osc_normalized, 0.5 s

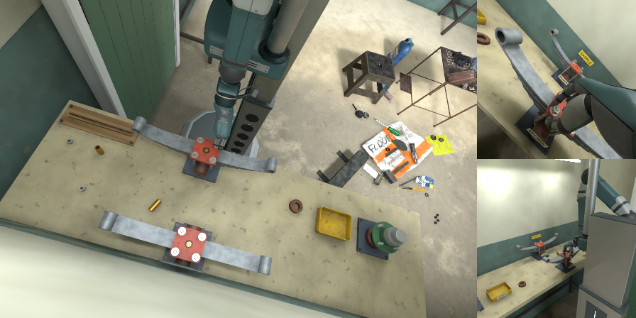R 4 368 145, 0 1 -100, -10 99 1, 12, tips 15 32 124, 19 74 127, 6 44 74. Base. Camera 1 741 866, -9 -41 -91, -95 -24 21

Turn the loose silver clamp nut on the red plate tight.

[-0.071, 0.118, 0.001, 0.000, 0.002, 0.034, 0.81, 0.000, -0.007, 0.001, 0.001, -0.001, 0.000, 0.000, 0.000, 0.000, 0.004, 0.000, -0.004]
